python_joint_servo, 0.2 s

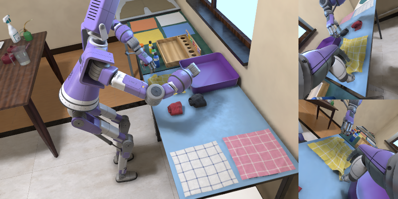R joints 86 30 -60 72 102 -76 -73, 531 -66 846, -2 13 -99, -20 97 14, 52, tips 15 13 124, 21 80 125, 4 80 125, -13 81 122. L joints 107 79 -111 138 45 -35 24, 358 174 839, 5 1 -100, -63 78 -2, 49, tips 15 -15 124, 21 -79 125, 4 -79 125, -13 -79 122. Torso joints 405. Base. Camera 203 -1318 1876, 6 75 -66, 97 -20 -13
right.servo_j([1.500, 0.530, -1.042, 1.254, 1.786, -1.333, -1.275])
right.gripper.move(0.052)
right.move_thumb(0.015, 0.013, 0.124)
right.move_index(0.021, 0.080, 0.125)
right.move_middle(0.004, 0.080, 0.125)
right.move_ring(-0.013, 0.081, 0.122)
left.servo_j([1.862, 1.372, -1.937, 2.407, 0.791, -0.607, 0.420])
left.gripper.move(0.049)
left.move_thumb(0.015, -0.015, 0.124)
left.move_index(0.021, -0.079, 0.125)
left.move_middle(0.004, -0.079, 0.125)
left.move_ring(-0.013, -0.079, 0.122)
torso.move(0.405)
base.move(0.000, 0.000, 0.000)

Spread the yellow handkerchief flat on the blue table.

right.move_ring(-0.012, 0.081, 0.122)
left.servo_j([1.882, 1.360, -1.956, 2.352, 0.872, -0.535, 0.244])
left.gripper.move(0.046)
left.move_thumb(0.015, -0.017, 0.124)
left.move_index(0.021, -0.077, 0.125)
left.move_middle(0.004, -0.078, 0.125)
